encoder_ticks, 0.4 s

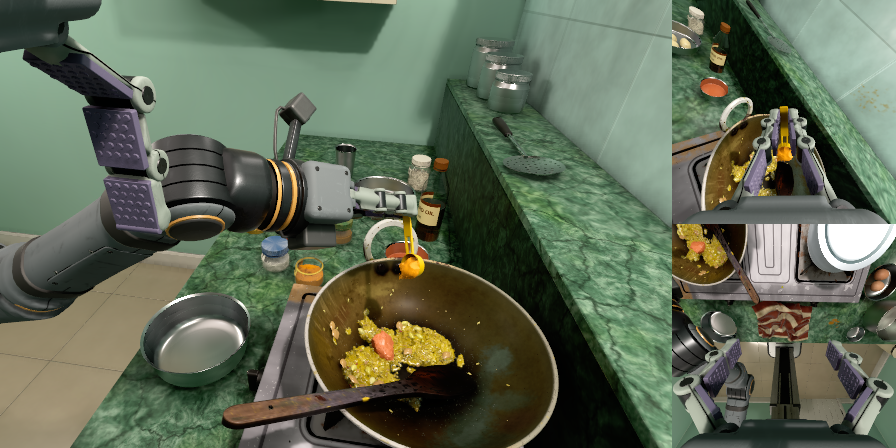R joints 107 -23 10 7 -115 25, 607 23 436, 0 0 -100, 0 -100 0, 106. L joints 43 -6 82 -47 -66 -107, 747 316 332, 73 60 -32, 65 -49 57, 10. Torso joints 745. Camera 718 -62 543, -9 84 -54, 99 13 4
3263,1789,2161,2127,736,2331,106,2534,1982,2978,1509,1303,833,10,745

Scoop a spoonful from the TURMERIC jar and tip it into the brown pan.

3262,1789,2163,2127,735,2331,106,2430,1944,2963,1205,1543,1047,0,745
